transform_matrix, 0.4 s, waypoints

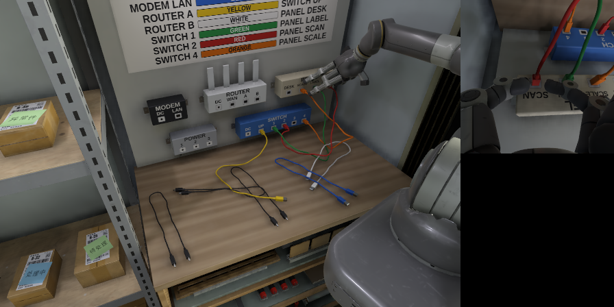R 691 -512 237, 58 -4 -81, 17 98 8, 21, tips 0 -24 158, 30 123 158, 0 21 160, -30 116 164. Base. Camera 2 438 711, 68 -44 -59, -56 -82 -4
matrix: -0.796 0.171 0.580 0.691 0.184 0.982 -0.038 -0.512 -0.576 0.077 -0.814 0.237; gripper: 0.021; thumb: 0.000 -0.024 0.158; index: 0.030 0.123 0.158; middle: 0.000 0.021 0.160; ring: -0.030 0.116 0.164
base: 0.000 0.000 0.000

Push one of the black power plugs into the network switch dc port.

matrix: -0.786 0.258 0.561 0.638 0.256 0.963 -0.085 -0.482 -0.562 0.077 -0.823 0.269; index: 0.030 0.125 0.157; middle: 0.000 0.022 0.160; ring: -0.030 0.124 0.156
